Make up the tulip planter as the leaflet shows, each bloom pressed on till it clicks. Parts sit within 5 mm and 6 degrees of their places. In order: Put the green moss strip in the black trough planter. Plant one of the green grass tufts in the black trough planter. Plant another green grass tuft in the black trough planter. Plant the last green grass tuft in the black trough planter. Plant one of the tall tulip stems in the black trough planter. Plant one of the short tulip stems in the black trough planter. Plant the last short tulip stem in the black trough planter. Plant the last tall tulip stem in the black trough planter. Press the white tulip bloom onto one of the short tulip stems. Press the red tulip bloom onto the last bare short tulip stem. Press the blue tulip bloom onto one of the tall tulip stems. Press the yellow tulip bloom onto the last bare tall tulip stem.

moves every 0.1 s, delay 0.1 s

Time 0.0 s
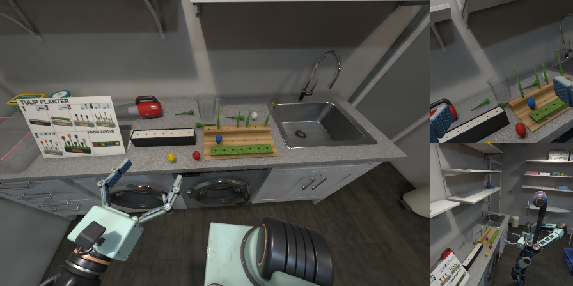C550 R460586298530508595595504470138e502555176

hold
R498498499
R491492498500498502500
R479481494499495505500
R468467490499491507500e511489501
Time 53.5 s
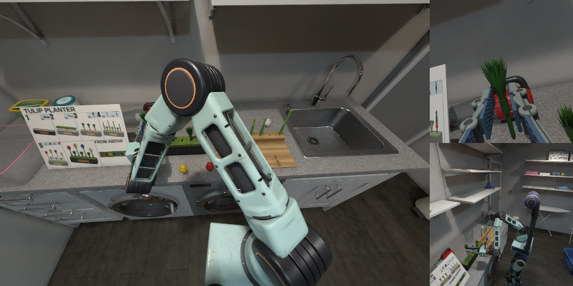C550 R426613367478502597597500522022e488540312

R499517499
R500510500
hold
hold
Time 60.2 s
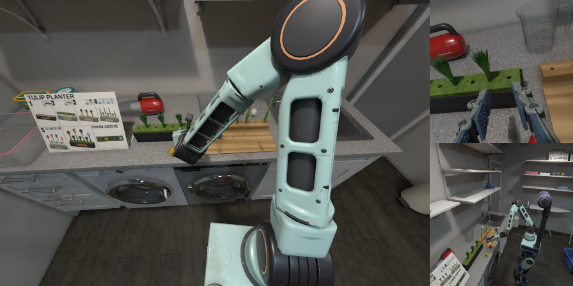C550 R472622375482553583598500521034e538514302

R540487529499501499500
R540487530499502500500
R542487531499502500500
R540488529499501500500
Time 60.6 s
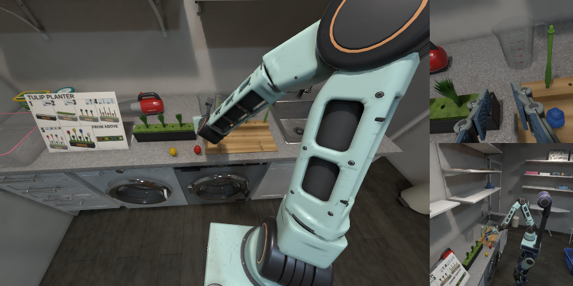C550 R493615390484555582598500518033e546510294

R537489527499501500500
R533489525
R525492519
R516495512500501499500
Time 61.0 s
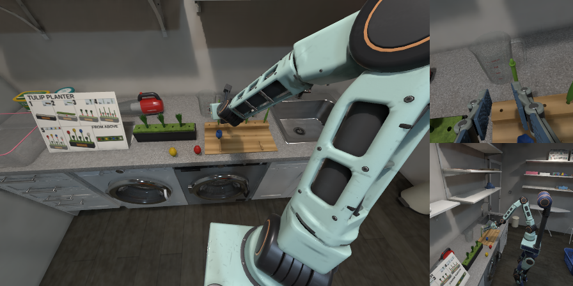C550 R506611399485555582598500518034e552510291

R507498505
R502499501500500500500
hold
hold
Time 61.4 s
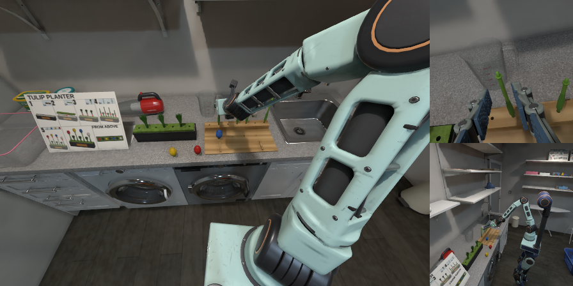C550 R509610401485556582598500518033e552510290

R499500500
hold
R499500501
hold
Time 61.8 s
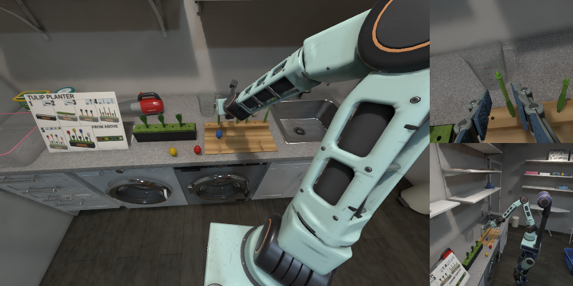C550 R509610401485556582598500518034e552510291

hold
hold
R499505509500500500494
R497510518
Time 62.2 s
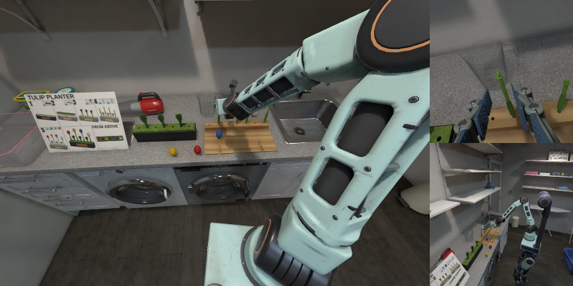C550 R508611403486556582598500517033e552511293

R497512519
R498510515
R498508512
R498507511
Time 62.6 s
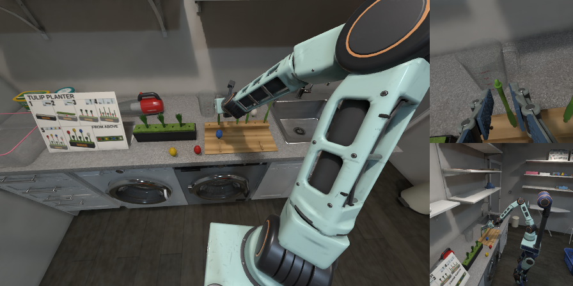C550 R507616410485556582598500517028e554516301

R499504506
hold
hold
R500500500500500500472
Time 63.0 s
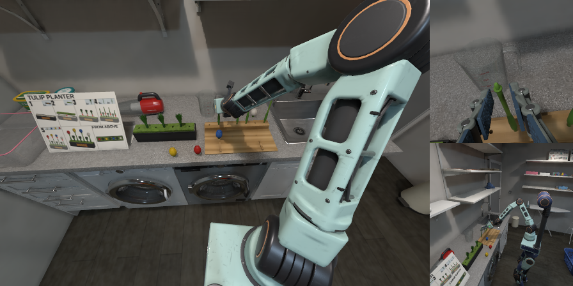C550 R507617412485556582598500517028e554517302

hold
hold
hold
hold
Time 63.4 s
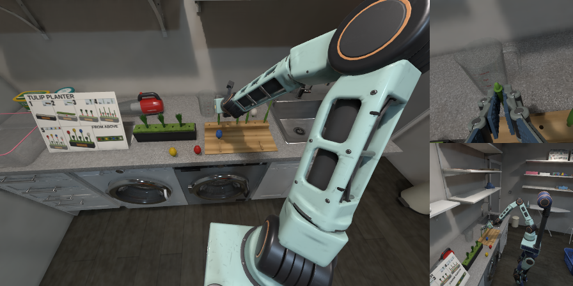C550 R507617412485556582598500518007e554517302

hold
R500499500
R500492500
R500485500
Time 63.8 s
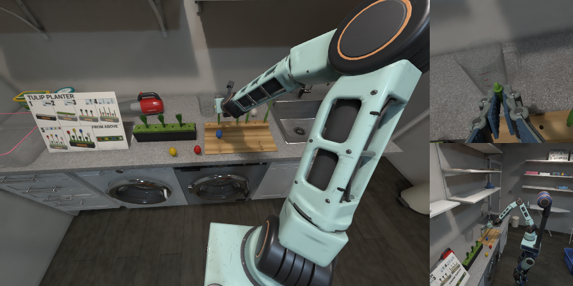C550 R507615412485556582598500517007e553516301

R500480500
R500479500
R500483500
R499487500
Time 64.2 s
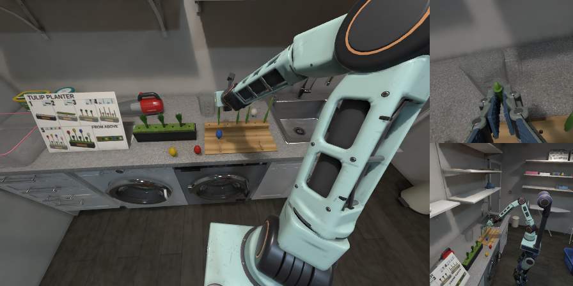C550 R507607412485556582598500518007e550511295

hold
R501498500
hold
R500500500
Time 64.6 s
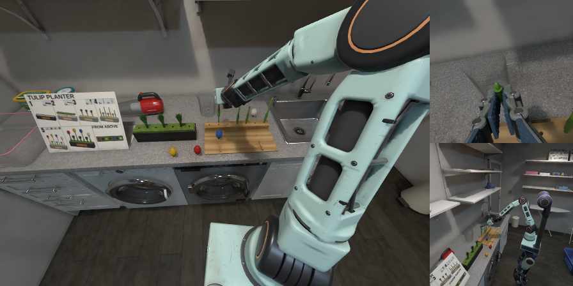C550 R507605412485556582598500518007e549511294

R498500500
R490497501501499500500
R479493500501497500500
R466490500501495500500
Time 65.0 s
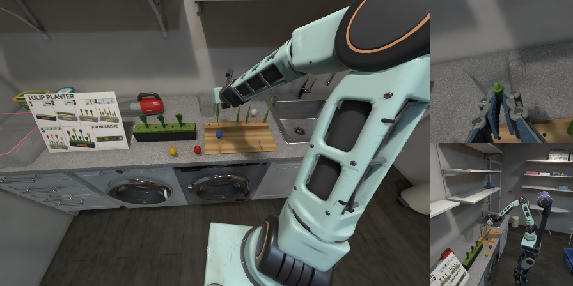C550 R502604412483555582598500520007e547511294

R457487500502494500500
R451485499502493501500
R451484499502492501500
R451484498502492501500
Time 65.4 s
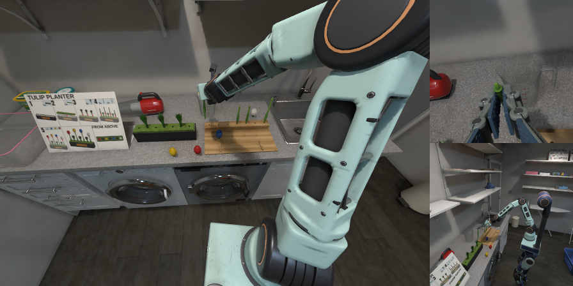C550 R482598412475553581595500530007e540510295

R452485498502492501500
R451484498502492501500
R452484498502492501500
R451483497502491501500
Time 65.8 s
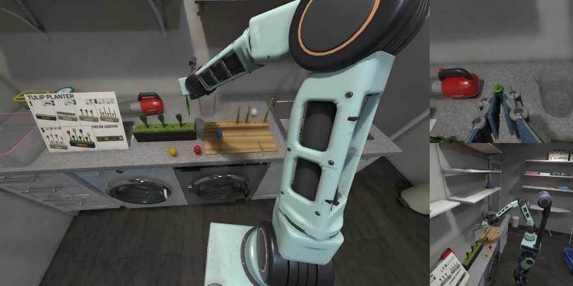C550 R460591411465551579591500541007e533511297

R453484497501491501500
R451483496500491500500
R453485494500492500500
R455486490500493500500e485504503
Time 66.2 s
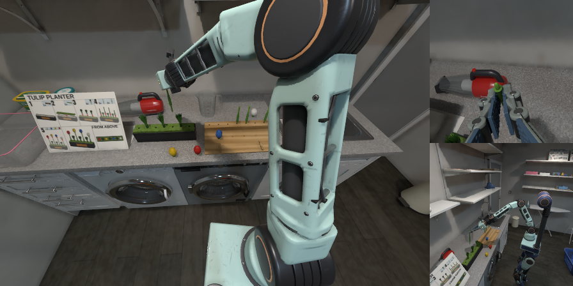C550 R439584409454550573585500553007e522512297

R460488489499493499500
R468495487498493498500
R475502483497494498500
R483512483497496498500
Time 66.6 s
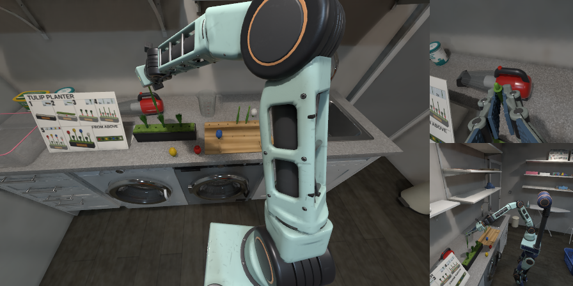C550 R424582403449554567580500560007e522515302

R491522488498497499500
R496526494
R499520498
R500512498499500499500
